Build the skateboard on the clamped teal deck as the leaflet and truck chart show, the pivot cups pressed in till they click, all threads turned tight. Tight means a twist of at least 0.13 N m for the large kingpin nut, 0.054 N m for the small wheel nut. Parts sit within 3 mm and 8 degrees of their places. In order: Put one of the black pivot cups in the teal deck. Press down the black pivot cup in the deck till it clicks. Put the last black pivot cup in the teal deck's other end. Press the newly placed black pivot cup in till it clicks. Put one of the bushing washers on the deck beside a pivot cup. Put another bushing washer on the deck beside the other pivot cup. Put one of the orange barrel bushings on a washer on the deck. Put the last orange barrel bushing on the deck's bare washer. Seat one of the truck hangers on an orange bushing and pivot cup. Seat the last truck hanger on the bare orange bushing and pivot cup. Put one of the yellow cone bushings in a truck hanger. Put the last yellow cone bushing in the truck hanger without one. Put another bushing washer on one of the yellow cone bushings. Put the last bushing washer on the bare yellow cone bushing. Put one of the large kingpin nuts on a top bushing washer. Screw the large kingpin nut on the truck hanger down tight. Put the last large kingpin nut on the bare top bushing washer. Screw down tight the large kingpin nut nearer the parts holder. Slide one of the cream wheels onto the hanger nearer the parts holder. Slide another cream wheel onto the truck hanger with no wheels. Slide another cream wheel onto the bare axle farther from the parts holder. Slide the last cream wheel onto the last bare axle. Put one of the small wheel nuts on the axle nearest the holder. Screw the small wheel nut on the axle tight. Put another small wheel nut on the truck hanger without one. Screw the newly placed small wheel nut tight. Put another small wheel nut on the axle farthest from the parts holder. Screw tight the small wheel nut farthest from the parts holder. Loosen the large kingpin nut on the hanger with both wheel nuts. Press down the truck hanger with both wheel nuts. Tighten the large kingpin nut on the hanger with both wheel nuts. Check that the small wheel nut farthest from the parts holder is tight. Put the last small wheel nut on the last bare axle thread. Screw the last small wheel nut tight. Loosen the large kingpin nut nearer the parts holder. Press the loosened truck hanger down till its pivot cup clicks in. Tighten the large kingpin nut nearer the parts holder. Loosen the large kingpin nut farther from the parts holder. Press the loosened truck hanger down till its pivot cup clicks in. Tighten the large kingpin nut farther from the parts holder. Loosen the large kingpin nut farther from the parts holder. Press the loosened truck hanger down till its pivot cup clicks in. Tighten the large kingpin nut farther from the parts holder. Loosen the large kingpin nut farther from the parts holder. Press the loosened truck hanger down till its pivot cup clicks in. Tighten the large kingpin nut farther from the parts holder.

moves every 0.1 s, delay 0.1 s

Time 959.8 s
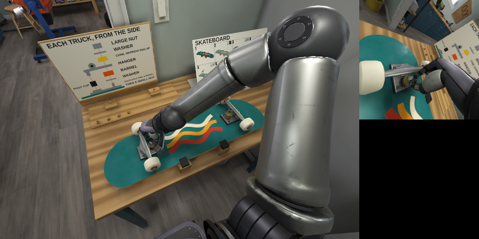C551 R475627328500600501408500539006t512526604i513551605m505538553r491536547e544527307 E475552

R500499498499447500500e480500502
R501499498499462500500
hold
Rt502513496i502487495
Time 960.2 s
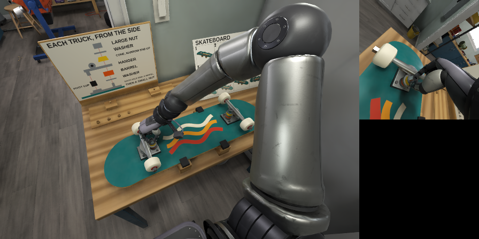C551 R475627328500600500401500485006t513526604i513551605m505538553r491536547e539527307 E475552

Rt503514496i503485495
R500499498500500500500t503515495i503484494
R500499498
R500499497500499500500t501507498i501491497
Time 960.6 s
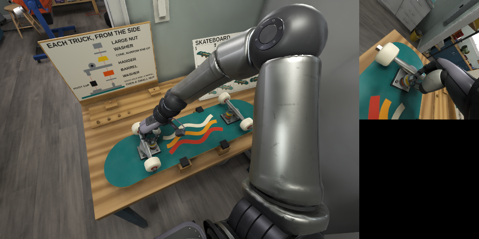C551 R475627328500600500402500482006t513527604i514552605m505538553r491536547e538527308 E475552

R500499497500498500500t500499500i499500500
R499499498500508500500t500498500i499501500
R499499498500529500500t500497500i500502500
R499498499500549500500t500496500i500503499
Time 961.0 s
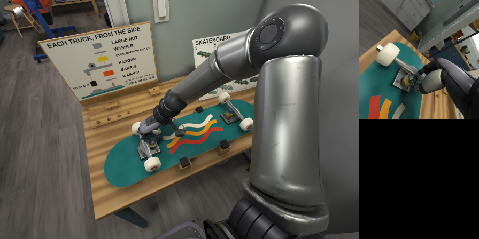C551 R475627328500600500401500485008t512525604i513553606m505538553r491536547e538527308 E475552

R500498499500561500500t500496500i500504500
R501499499500565500500i500504500m500500501r500500501e523510505
R501499499500566500500m500498503r500499504
R501500499500566500500m500500505r500498505
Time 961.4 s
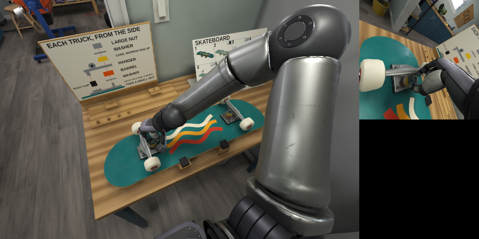C551 R475626328500600500413500550014t512521604i513557605m505538553r491536548e544527307 E475552

R501499499500565499500i500501500m500500505r500498506
R500499499501565499500m500500503e458503506
R500499499501565499500t500499501m500500502r500500503
R500499499501566499500m500500502
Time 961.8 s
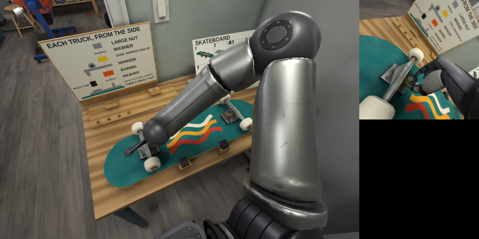C551 R475626328500600499471501596015t512521604i513559605m505537558r491534554e538530310 E475552

R500500499501565499500
R500500499501565499500m500500502
R499500498501565499500m500500502
R499499498500565500500
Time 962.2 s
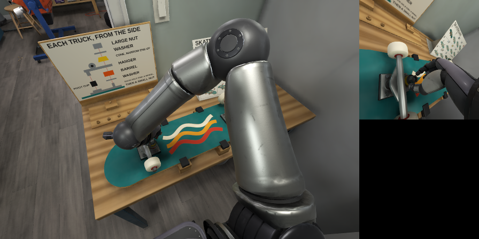C551 R476627328500600500545500589016t512520605i513559605m505537560r491534555e523532310 E475552

R499499498500565500500m500500502
R500499498500565500500
R500500498500565500500
R499500498500554499500
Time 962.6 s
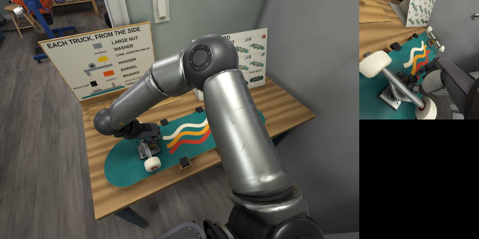C551 R476626328500600500594500535016t512520605i513559605m505537562r491534555e514538311 E475552

R499499499500534500500
hold
R500499499500504500500
hold
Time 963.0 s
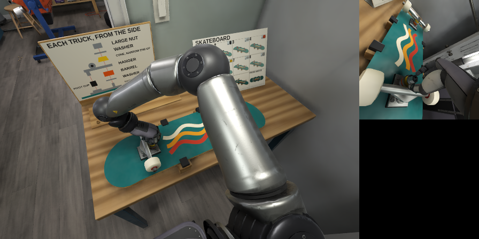C551 R475626328500600500600500496016t512520605i513559605m505537562r491534555e512543313 E475552

hold
R500500499500499500500t501506500i500495500
R500501499
R500500499500498500500t500506500i500495500
R500500499500498500500t500506500i500494500
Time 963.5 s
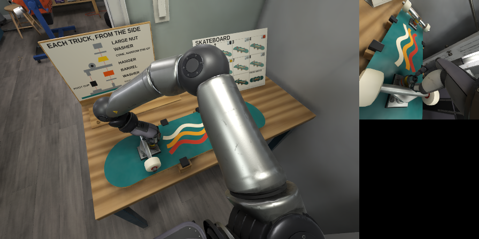C551 R475627328500600500600500496011t513523605i513556606m505537562r491534555e512543313 E475552

R500500499500497500500t500501500i500494500
R500500499500495500500i501494500
R501499499500483500500t500506498i501495498
R500499499500468500500t501514496i502490496m500500498r500500499
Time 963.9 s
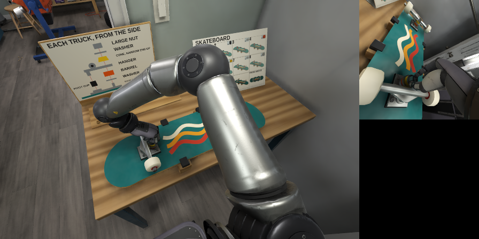C551 R476627328500600500600500500007t513525605i513552606m505537562r491534555e512543313 E475552

R500499499500455500500t501520493i502485493m500500497r500500498
R500499499500448500500t501520493i502484494
R500499499500445500500i503484494m500500497r500500498
R500499499500444500500r500500498
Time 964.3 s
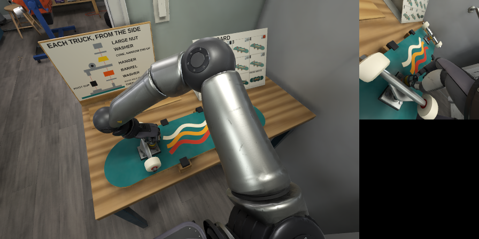C551 R476627328500600500591500542005t513527605i513551605m505537560r491534553e514539312 E475552

R500499499500444500500m500500497r500500498
R500499500500445500500r500500498
R500499500500445500500
R500499499500445500500i502483493m500500498r500501498
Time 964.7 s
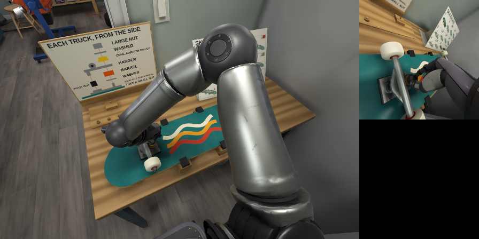C551 R476627328500600500547500588005t513527604i514551605m505537557r491534551e521533311 E475552

R499499499500444500500
R499499499500444500500
R500499499500444501500m500500498r500501498
R500499498500448501500
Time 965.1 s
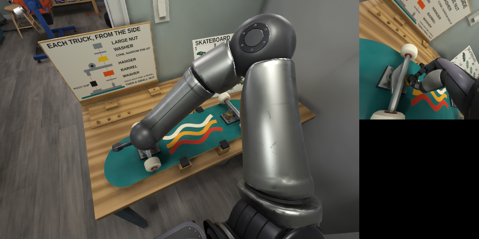C551 R475627328500600500485500599005t513527604i513551605m505537555r491535549e533530310 E475552

R500499498500462500500
hold
hold
Rt501516494m500501499r500500499
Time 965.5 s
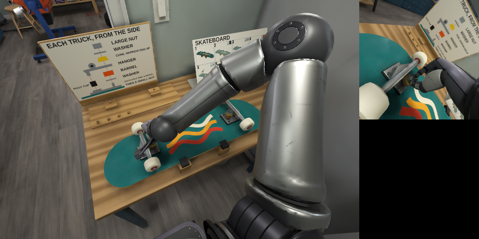C551 R475627328500600500441500581004t513528604i513552605m505537554r491536548e543530309 E475552

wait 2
Rt501508497i502491497
Rt499500500i500499500m500499501r500500501
Rt500498500i500501500
Rt500497500i500502500
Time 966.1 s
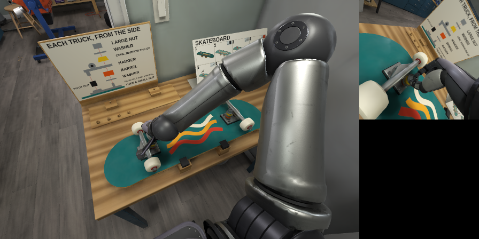C551 R475627328500600500440500580006t513527604i513553606m505538553r491536547e544530310 E475552

Rt500496500i500503500
Rt500494500i500505499m500500502r500499502
Rr500499504
Ri500502500m500499506r500498505
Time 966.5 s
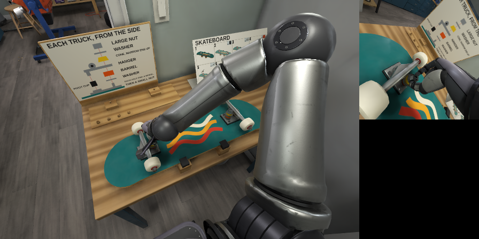C551 R475627328500600500440500580011t513523604i513556606m505537554r491536548e544530310 E475552

Rm500499506r500499505
Rm500500505r500499504
R499489499
R499470499m500500502
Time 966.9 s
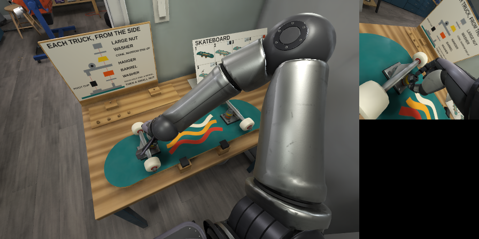C551 R475627328500600500440500580015t512520604i513559606m505536560r491534554e544530310 E475552

R499463499
R499472499m500500501e507481481
R499486499e505493492
R499496500e503500499
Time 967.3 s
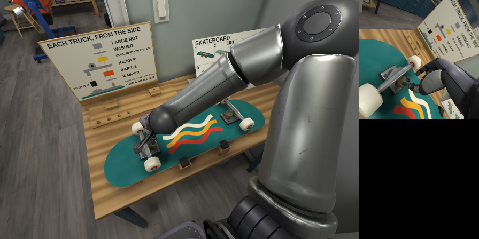C551 R475618328500600500440500580015t512520604i513559606m505536562r491534555e545523303 E475552

Re501500500
hold
hold
hold
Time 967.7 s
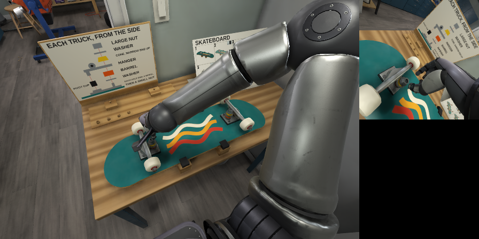C551 R475617328500600500440500580015t512520604i513559606m505536562r491534555e546523303 E475552

R484507493500493500500t500505500i500494500
R471515487500487500500
R469524486500486500500i500494500
R476528489500490501500t500504500i500493500
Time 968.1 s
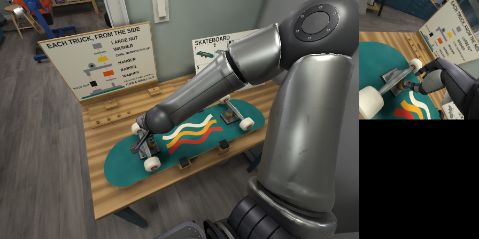C551 R471618327500600500435500576010t513523604i513555606m505536562r491534555e542524305 E475552

R488521494500495501500t500503500i501494500
Rt500504500i501493499
R499503498t500504500i501493499
Rt500504500i501494499
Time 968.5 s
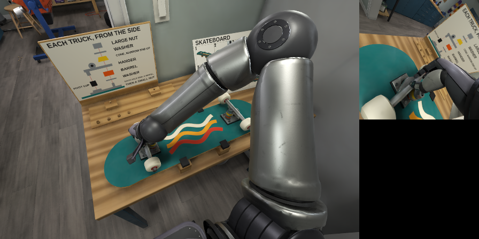C551 R466626324500600500429500570003t513527604i514548606m505536562r491534555e537530310 E475552

Rt500504500
Rt500504500i500498500
R499501500500506500500t500504500
R499503501500518500500t500505500
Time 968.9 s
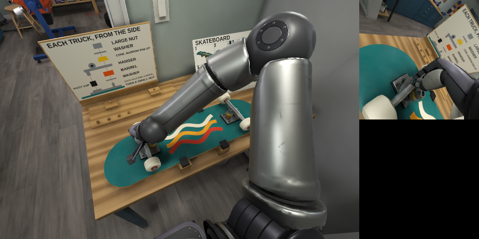C551 R466626324500600500429500570000t513531604i514543605m505536562r491534555e537530310 E475552

R498504501500529500500t500502499i500498499
R498505501500536499500t501511496i502488495m500500499
R498507500500533499500t502514494i503485493m500500497r500500497
R498510500501525500500t501505498i501494498
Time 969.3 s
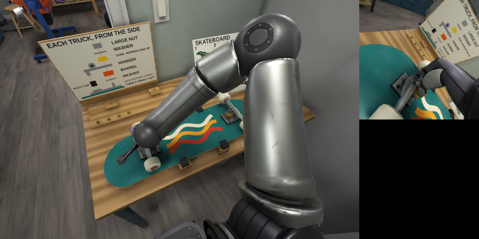C551 R466627324500600499450500587000t513533604i514542605m505536562r491534555e532531311 E475552

R499509500501515500500t501504499i501496499m500500497
Ri501497499m500500497r500500498
Rr500501498
Rt501504499
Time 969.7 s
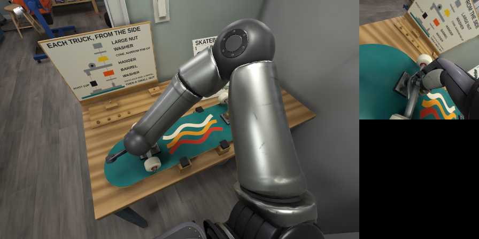C551 R465630325500600500471500596000t512533604i514542605m506537558r491534552e525533311 E475552

Rt500503499i500500499m500500501r500501500
Ri500501500m500500502r500500502
Rm500500503r500499503
hold
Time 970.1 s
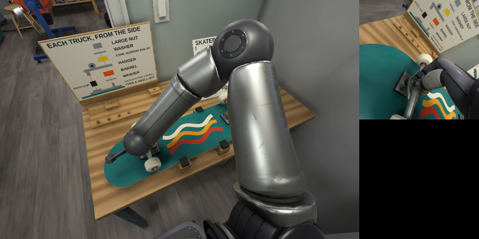C551 R465630325500600500471500596000t512532605i515541605m506536558r491535551e525533311 E475552

hold
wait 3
R500502500
R500503500t500503499
R500505500
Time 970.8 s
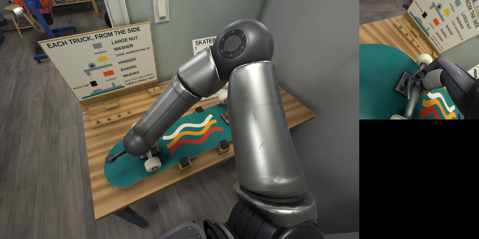C551 R465630325500600500471500596000t512533605i515541605m505537560r491534553e525533311 E475552

R500506500t501511496i502493497e499507504
R500509500t502520490i504483490m500500499r500501499
R500511501t503524487i504479487m500500497r500500498
R500513501t504529482i505475481
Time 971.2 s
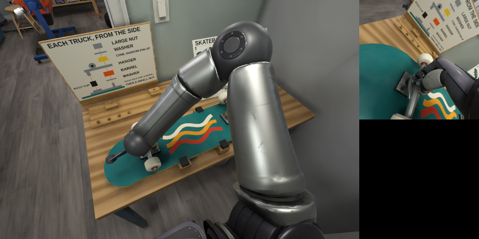C551 R465631325500600500471500596000t511534603i515540605m506537560r491534553e525534313 E475552

R501515502t506533480i508471478m500500497r500500498
Rm500500497r500500498
Rt508520488i504486489r500500498
Rt506515493i502491494m500500498r500501498
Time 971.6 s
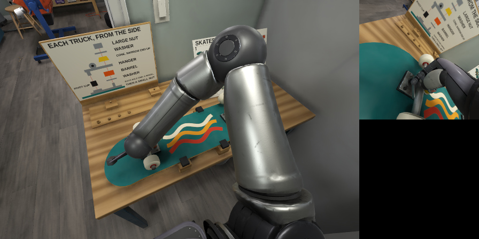C551 R465633325500600500471499596000t510550594i518523594m505538556r491534550e524535314 E475552

Rm500500498r500501498
Ri502490493m500500498r500501498
Rm500500498r500501498
R501506503m500499499
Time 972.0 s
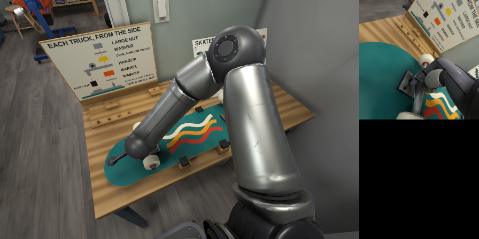C551 R465633325500600501471499596000t511553594i519520593m505541556r491535548e524536314 E475552

Rt504509496i502495496m500499499r500501498
R501503503t502502500i501501501m500500498r500501498
R501499503t501495504i499507505m500501498
R501495502t500488507i499514509r500501498
R501492501t500484507i499518509m500499499r500501500
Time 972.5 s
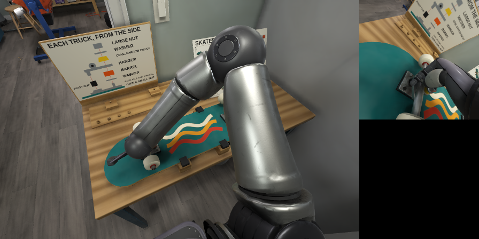C551 R465633325500600501471499596000t511553595i518522595m505543556r491537546e524535313 E475552

R501491500t500485506i499517508m500497500r500499502
Rt501493503i501508504m500496501r500499504
Rt503509496i503491495m500496501
Rt506521487i506479484m500497500
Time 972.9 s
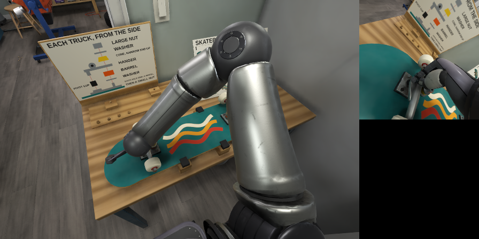C551 R465631324500600500471500596000t510545599i517532601m505540556r491536547e525533312 E475552

R501499500t502485505i499512505m500498506r500498507
Rt503488506i498515507
Rt503489506m500499506
hold
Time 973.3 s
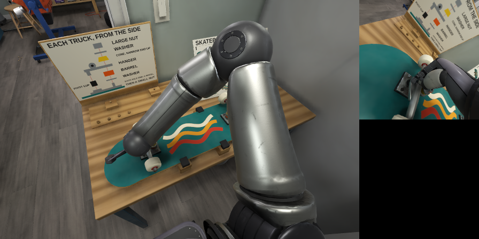C551 R465631324500600500471500596000t509542600i516531601m505537560r491534553e525533312 E475552

Rt503491503i500510504
Rt503493503i500508503m500500499r500500499
Rt503495503i501505502
Rt502496502i501505502m500500498r500500498
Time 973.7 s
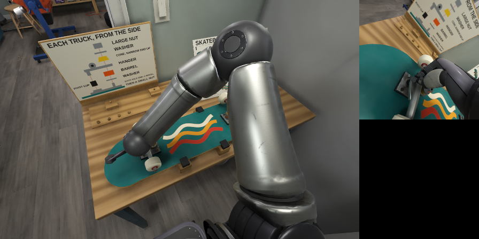C551 R465630324500600500471500596000t509543601i516533602m505537562r491534555e525533312 E475552

R501497501500499500500t502493502i502508503
R500495502500496500500t501484503i500516505m500499500r501500500
R498493505500488500500t501476503i500524505r500500502
R496493508500479500500t500476503i500525504m500500502r500500502
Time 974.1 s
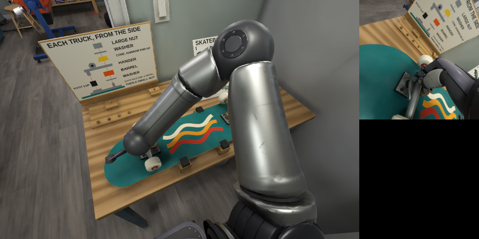C551 R465630325500600500470500595000t509541601i517536602m505537561r491534553e526533311 E475552

R496497509500477500500t501482501i499517501
R496502507500481500500t501492500
R498505504500488500500t501496500i498503499
Rt500499500
